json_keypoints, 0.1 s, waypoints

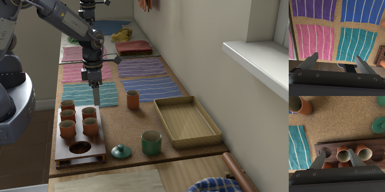R 425 -124 123, 0 0 -100, 0 -100 0, 68. L 435 286 243, 0 0 -100, 0 -100 0, 110. Base. Camera 399 -1222 676, 17 88 -45, 98 -19 -1
{"right": {"points": [425.2, -123.7, 243.5, 425.1, -80.1, 123.3, 425.1, -167.9, 123.6]}, "left": {"points": [435.6, 286.4, 363.3, 435.3, 221.3, 243.3, 435.3, 351.3, 243.3]}, "base": [0.0, 0.0, 0.000]}

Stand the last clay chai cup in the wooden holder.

{"right": {"points": [448.9, -105.7, 242.8, 448.8, -61.8, 122.8, 448.8, -149.6, 122.8]}, "left": {"points": [435.2, 286.5, 363.4, 435.0, 221.4, 243.4, 435.0, 351.4, 243.4]}, "base": [-0.2, 0.0, 0.000]}
